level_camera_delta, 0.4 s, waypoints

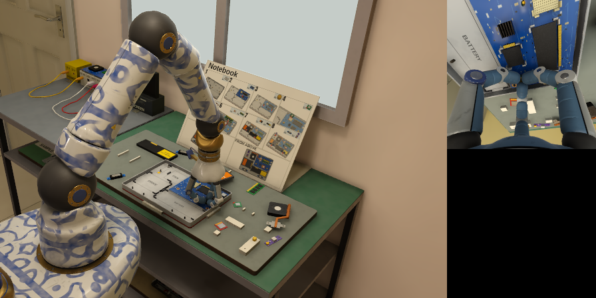R 5 779 1035, 2 100 -2, 99 -1 12, 5, tips 0 -11 133, 8 4 132, -9 7 133. Base. Camera 812, 3 50 86, 100 -7 0

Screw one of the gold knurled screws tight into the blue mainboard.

R499500500502597498495t500508495i489496492m511492491 B500500500
